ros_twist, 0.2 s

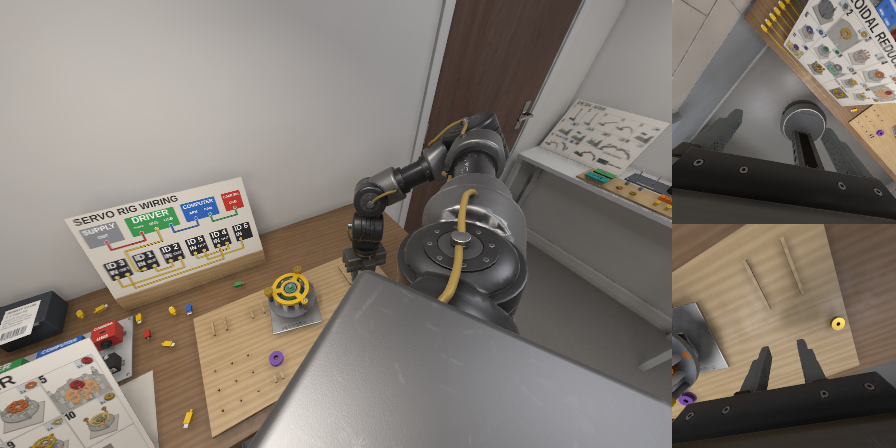R 267 -531 100, 0 0 -100, -69 -73 0, 36. L 521 359 445, 0 0 -100, 0 -100 0, 110. Base. Head -60 42. Camera 92 -73 752, 37 -64 -67, -87 -50 0

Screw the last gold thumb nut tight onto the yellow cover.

right_twist: {linear: {x: -0.167, y: -0.156, z: -0.087}, angular: {x: 0.00, y: 0.01, z: 1.39}}
right_gripper: {position: 0.036}
left_twist: {linear: {x: 0.000, y: 0.000, z: 0.000}, angular: {x: 0.00, y: 0.00, z: 0.00}}
left_gripper: {position: 0.110}
cmd_vel: {linear: {x: 0.000, y: 0.000}, angular: {z: 0.00}}
head: {pan: 0.00, tilt: 0.00}
